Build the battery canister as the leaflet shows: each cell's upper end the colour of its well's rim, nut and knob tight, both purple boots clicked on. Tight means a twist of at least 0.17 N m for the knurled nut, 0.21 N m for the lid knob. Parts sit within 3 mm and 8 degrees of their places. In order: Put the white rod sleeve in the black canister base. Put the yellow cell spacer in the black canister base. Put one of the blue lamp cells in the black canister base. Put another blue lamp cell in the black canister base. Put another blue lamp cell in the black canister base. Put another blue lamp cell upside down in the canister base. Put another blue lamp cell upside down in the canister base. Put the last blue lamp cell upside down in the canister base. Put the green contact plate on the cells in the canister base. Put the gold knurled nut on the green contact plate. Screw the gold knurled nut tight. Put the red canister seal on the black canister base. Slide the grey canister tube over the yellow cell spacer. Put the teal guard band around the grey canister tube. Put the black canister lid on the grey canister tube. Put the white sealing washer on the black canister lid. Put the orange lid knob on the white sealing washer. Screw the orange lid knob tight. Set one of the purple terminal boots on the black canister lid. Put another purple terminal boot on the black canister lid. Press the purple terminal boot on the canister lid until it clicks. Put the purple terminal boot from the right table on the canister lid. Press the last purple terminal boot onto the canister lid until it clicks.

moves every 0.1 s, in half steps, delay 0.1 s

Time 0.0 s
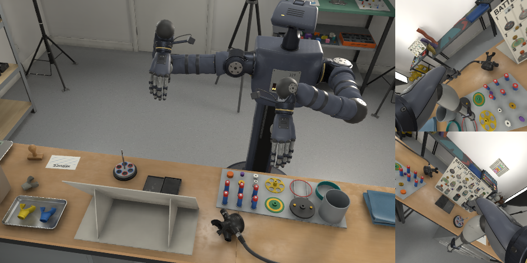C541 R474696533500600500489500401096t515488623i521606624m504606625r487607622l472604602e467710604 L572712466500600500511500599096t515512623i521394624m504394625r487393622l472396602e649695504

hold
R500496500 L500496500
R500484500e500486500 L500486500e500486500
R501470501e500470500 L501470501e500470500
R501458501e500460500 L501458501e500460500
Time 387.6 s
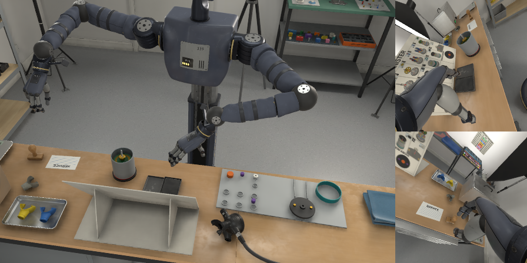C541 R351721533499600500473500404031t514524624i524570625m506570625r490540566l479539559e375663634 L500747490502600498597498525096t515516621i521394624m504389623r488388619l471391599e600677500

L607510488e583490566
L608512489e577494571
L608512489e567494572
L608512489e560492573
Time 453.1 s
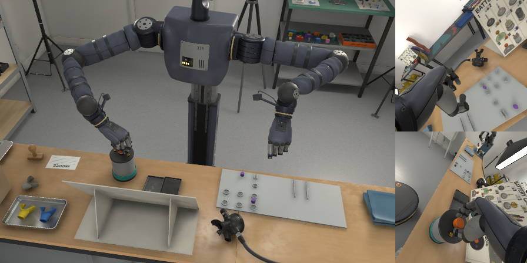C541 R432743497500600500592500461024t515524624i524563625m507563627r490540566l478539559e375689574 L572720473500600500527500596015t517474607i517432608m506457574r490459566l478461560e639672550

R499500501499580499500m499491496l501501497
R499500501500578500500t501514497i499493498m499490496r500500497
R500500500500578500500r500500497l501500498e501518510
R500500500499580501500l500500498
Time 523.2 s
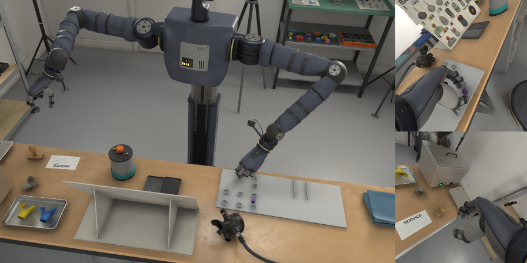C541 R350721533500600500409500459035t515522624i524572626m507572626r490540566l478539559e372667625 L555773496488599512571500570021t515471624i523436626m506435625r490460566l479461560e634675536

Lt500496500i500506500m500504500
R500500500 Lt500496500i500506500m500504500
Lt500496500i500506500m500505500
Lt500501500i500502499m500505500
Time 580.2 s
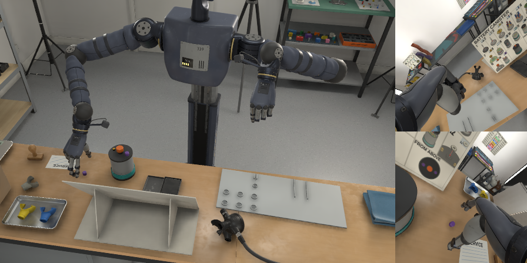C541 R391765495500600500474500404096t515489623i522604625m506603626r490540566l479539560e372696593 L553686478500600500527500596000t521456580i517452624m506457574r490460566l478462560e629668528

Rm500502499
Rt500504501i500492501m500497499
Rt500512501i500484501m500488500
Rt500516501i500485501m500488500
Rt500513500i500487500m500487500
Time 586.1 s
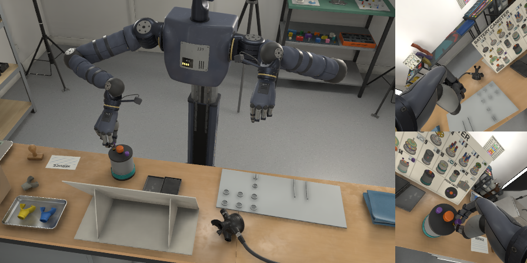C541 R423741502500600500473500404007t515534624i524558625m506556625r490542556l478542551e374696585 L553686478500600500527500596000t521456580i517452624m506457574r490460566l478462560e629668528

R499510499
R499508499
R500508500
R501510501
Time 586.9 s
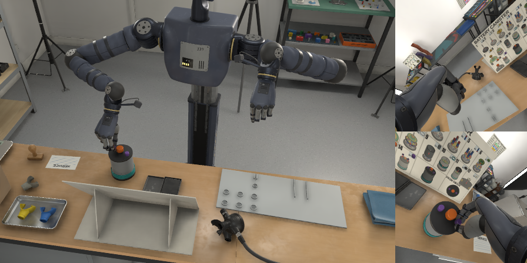C541 R423745502500600501473501404007t515534624i524558625m506556625r490542556l478542551e374697585 L553686478500600500527500596000t521456580i517452624m506457574r490460566l478462560e629668528

hold
hold
hold
Rt500506498i499497499m500498499
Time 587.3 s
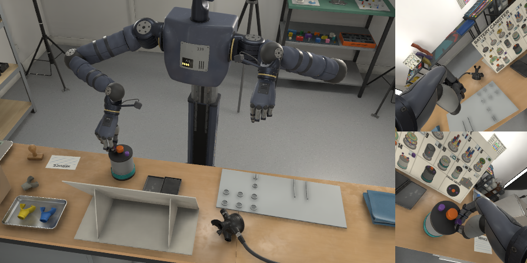C541 R423746502500600501473501404007t515534624i524558625m506555625r490542556l478542551e374697585 L553686478500600500527500596000t521456580i517452624m506457574r490460566l478462560e629668528

Rt501500500i500499500m500499500
Rt500498500i500502500m500501500
Rt500498500i500503500m500503500
Rt500497500i500504500m500504500
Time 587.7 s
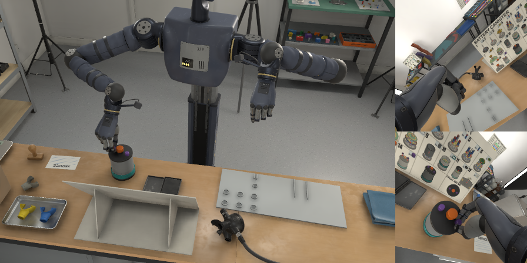C541 R423746502500600501473501404010t516532625i524559625m506556625r490542556l478542551e374697585 L553686478500600500527500596000t521456580i517452624m506457574r490460566l478462560e629668528

Rt500493500i500507500m500510500r500499502l500499501
Rt500495500r500497503l501497503
Rr500499506l501498506
Rt499500500r500499504l500499504
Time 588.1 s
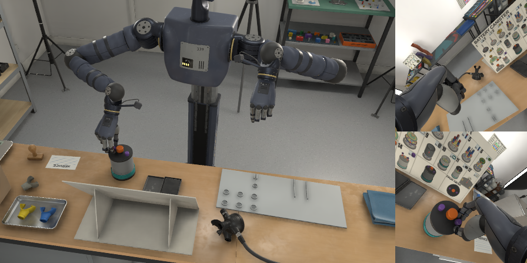C541 R423746502500600501473501404023t516527625i524565625m506565625r490541558l478541552e374697585 L553686478500600500527500596000t521456580i517452624m506457574r490460566l478462560e629668528

Rr500500503l500500502
Rr500500502l500500502
Rr500500502
Rr500500502
Rr500500502l500500502
Rr500500502
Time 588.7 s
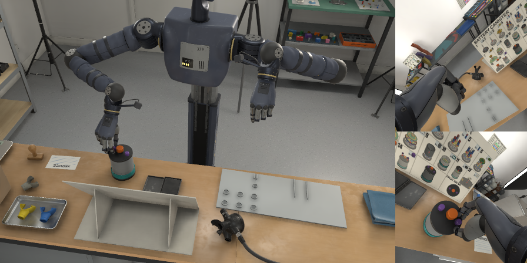C541 R423746502500600501473501404025t515526625i524567625m506567625r490540564l478540558e374697585 L553686478500600500527500596000t521456580i517452624m506457574r490460566l478462560e629668528

hold
Rr500500501
Rl501499501
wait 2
R500488500
R500478500
R500472500
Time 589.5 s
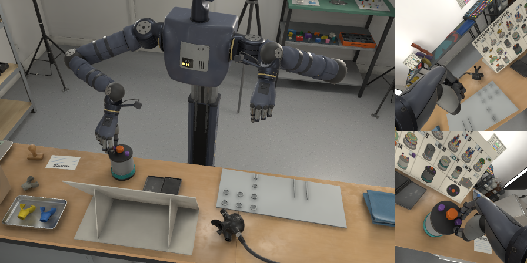C541 R423745502500600501473501404025t515526625i524567625m506567625r490540566l479539560e374696585 L553686478500600500527500596000t521456580i517452624m506457574r490460566l478462560e629668528

R501472501
R500470500
R499470501
R499482501
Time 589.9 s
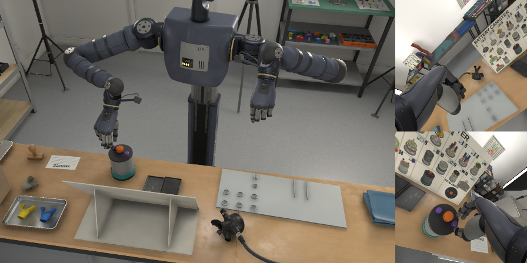C541 R423739502500600501473501404025t515526625i524567625m506567625r490540566l479539560e373694584 L553686478500600500527500596000t521456580i517452624m506457574r490460566l478462560e629668528

hold
R500500500
hold
Ri500501500
Rt515506500i500511501m500505502r500500501
Rt539524492i502534499m500522505r500500516l500500505
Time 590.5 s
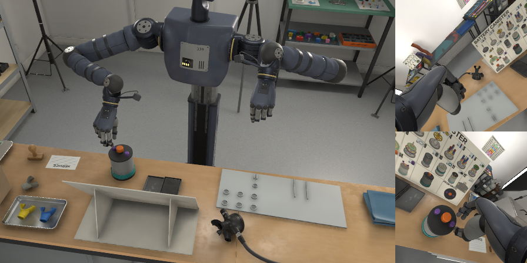C541 R423737502500600501473501404025t515527625i524567625m506567625r490540566l479539560e373694584 L553686478500600500527500596000t521456580i517452624m506457574r490460566l478462560e629668528

Rt550543477i502559486m500556498r496526548l496508529
Rt536556461i502561473m498568485r493577547l487542544
Rt503558455i500537478m498559475r492598517l478575524
Ri500516487m498531479r496576488l483574496
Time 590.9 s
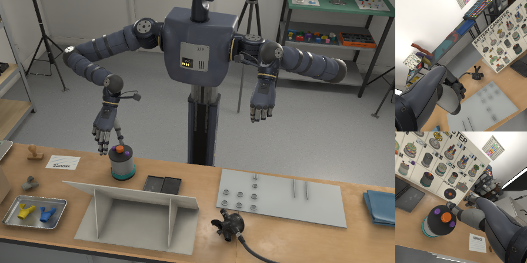C541 R423737502500600501473501404041t570575597i527631609m506631621r485586621l469559601e373694584 L553686478500600500527500596000t521456580i517452624m506457574r490460566l478462560e629668528

Rt491517485i500506494m499508493l494535490
Rt496501501i497494506m499493506r500509492l501509494
Rt499486510i491463524m499456520r501482511l502493505
Rt490472514i491429527m500412502r504429513l506466511
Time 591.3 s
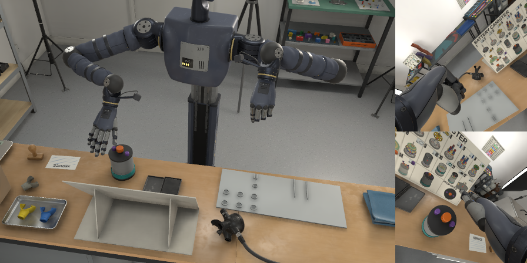C541 R423737502500600501473501404024t559601576i525636605m504644612r482640603l459614593e373694584 L553686478500600500527500596000t521456580i517452624m506457574r490460566l478462560e629668528

Rt479460509i495422515m502408465r507404480l515431493
Rt467454496i499443501m503442449r507425454l516434467
Rt474467493i500472496r504469453l506460461
Rt486483494i500491498r501496477l505490472
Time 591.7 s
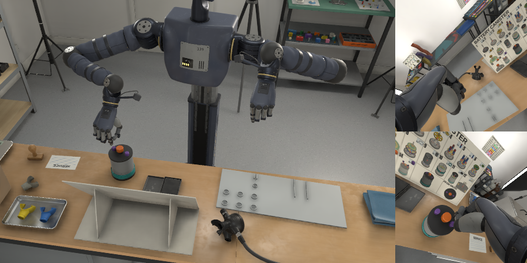C541 R423737502500600501473501404000t532556585i517554626m506544581r490541581l472541578e373694584 L553686478500600500527500596000t521456580i517452624m506457574r490460566l478462560e629668528

Rt494495497i501496499m500500496r500500492
R500502500t498498499l501500495
R500510500m500500499l501501498
R500518500t499499500i500499500r500500499
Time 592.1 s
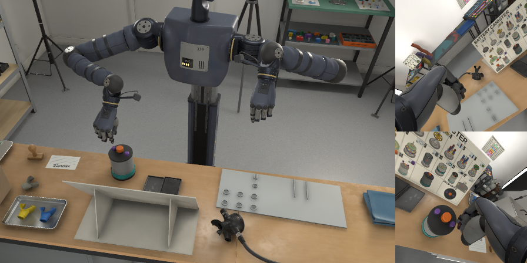C541 R423737502500600501473501404000t522545581i518549625m506544574r490540567l477538561e373694584 L553686478500600500527500596000t521456580i517452624m506457574r490460566l478462560e629668528

R500522500
R500520500
R500512500
hold
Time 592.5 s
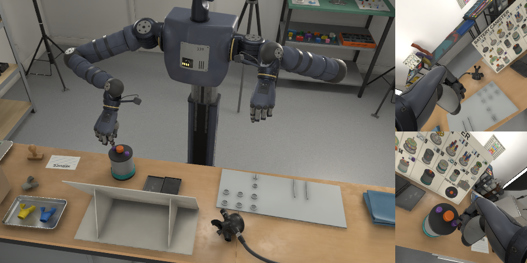C541 R423741502500600501473501404000t521544581i518548625m506544574r490540566l478539560e373695585 L553686478500600500527500596000t521456580i517452624m506457574r490460566l478462560e629668528

hold
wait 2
R500504503
R500506503
R499506501
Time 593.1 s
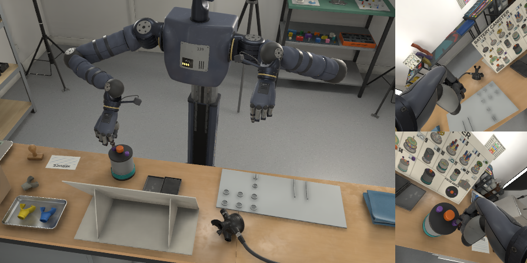C541 R423742502500600501473501404000t521544581i518548625m506544574r490540566l478539560e373696585 L553686478500600500527500596000t521456580i517452624m506457574r490460566l478462560e629668528

R500506500
R500506500
R500506500
R500508500
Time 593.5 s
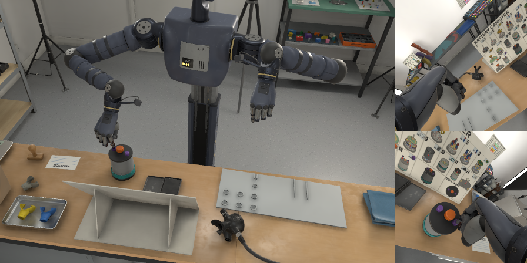C541 R423743502500600501473501404000t521544581i518547624m506544574r490540566l478539560e374696585 L553686478500600500527500596000t521456580i517452624m506457574r490460566l478462560e629668528

R500510500
R501512501i499501500
R501514501
R503516503i499501500
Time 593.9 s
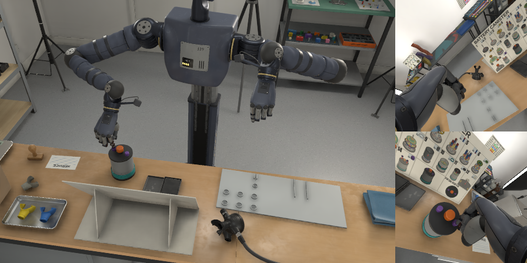C541 R423743502500600500473500404000t521544581i518546624m506544574r490540566l478539560e374696585 L553686478500600500527500596000t521456580i517452624m506457574r490460566l478462560e629668528

R501518504i500501500
R503520506
R503522506i499502501
Ri499504502
R499500499500500500500i499504502
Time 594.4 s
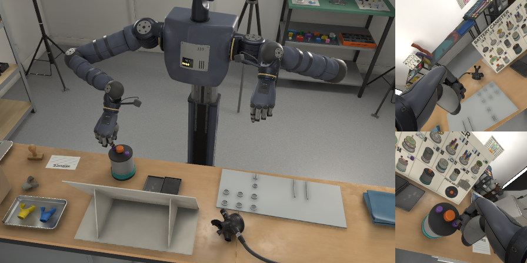C541 R423744502500600499473499404000t521544581i518545623m506544574r490540566l478539560e374696586 L553686478500600500527500596000t521456580i517452624m506457574r490460566l478462560e629668528

Ri499503501
Ri499504501
Ri500501500
hold
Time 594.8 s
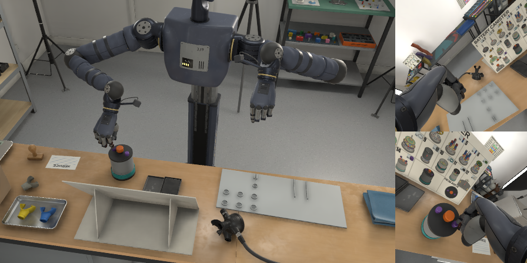C541 R422744501500600499473499404000t521544581i517548624m506544574r490540566l478539560e374696586 L553686477500600500527500596000t521456580i517452624m506457574r490460566l478462560e629668528

Ri499503501
R501492501i499503501
R500472500
R490452501500498500500i500497499
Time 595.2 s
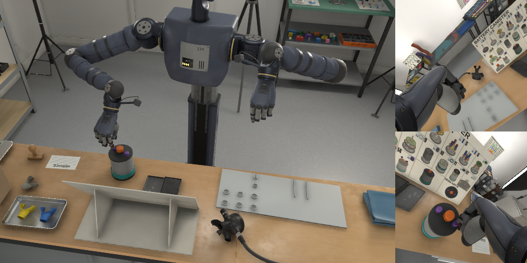C541 R423742502500600499473499404000t521544581i517551626m506544574r490540566l478539560e374696586 L553686478500600500527500596000t521456580i517452624m506457574r490460566l478462560e629668528

R470442511500494500500
R446444521500488500500
R425452530501482499500
R412458533501480499500i500499500
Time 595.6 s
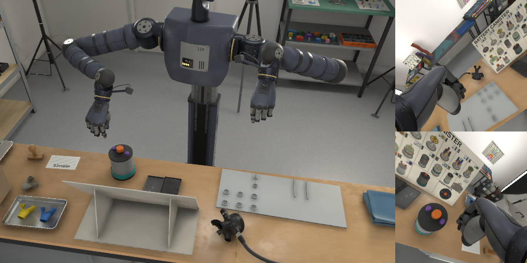C541 R414730505500600499479499402000t521544581i517548625m506544574r490540566l478539560e371689592 L553686477500600500527500596000t521456580i517452624m506457574r490460566l478462560e629668528

R407460535500480500500
R409462533500480500500
R412462533500480500500
R419464529500482500500
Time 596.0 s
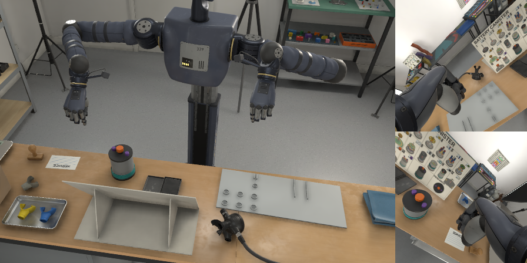C541 R394721512500600500495500400000t521544581i517548625m506544574r490540566l478539560e369676611 L553686478500600500527500596000t521456580i517452624m506457574r490460566l478462560e629668528

R438472523500486500500
R460484515500490500500
R481494506
hold
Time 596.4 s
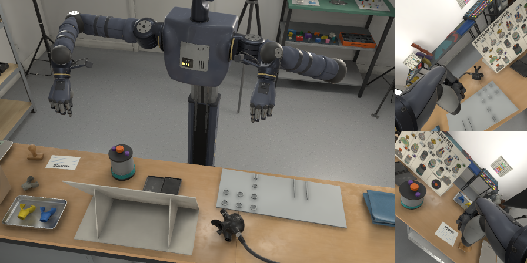C541 R382716517500600499504499400000t521544581i517548624m506544574r490540566l478539560e370670620 L553686478500600500527500596000t521456580i517452624m506457574r490460566l478462560e629668528

hold
hold
hold
hold
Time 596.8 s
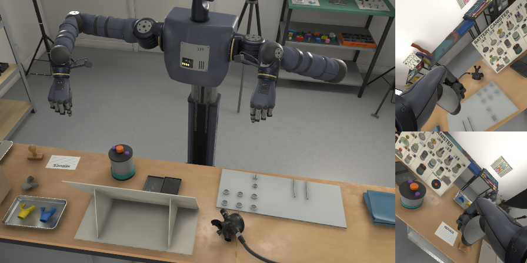C541 R382716517500600500504500400000t521544581i517548624m506544574r490540566l478539560e370670621 L553686478500600500527500596000t521456580i517452624m506457574r490460566l478462560e629668528

hold
hold
hold
hold
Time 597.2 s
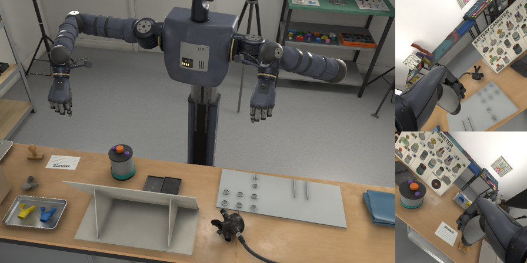C541 R382716517500600500504500400000t521544581i517548624m506544574r490540566l478539560e370670621 L553686478500600500527500596000t521456580i517452624m506457574r490460566l478462560e629668528

hold
hold
hold
hold
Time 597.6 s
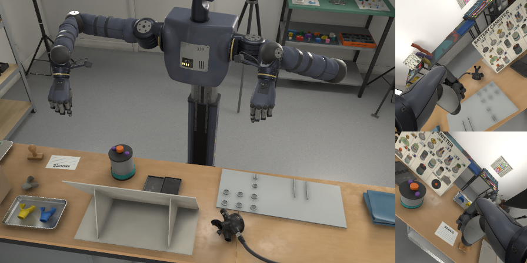C541 R382716517500600500504500400000t521544581i517548624m506544574r490540566l478539560e370670621 L553686478500600500527500596000t521456580i517452624m506457574r490460566l478462560e629668528

done
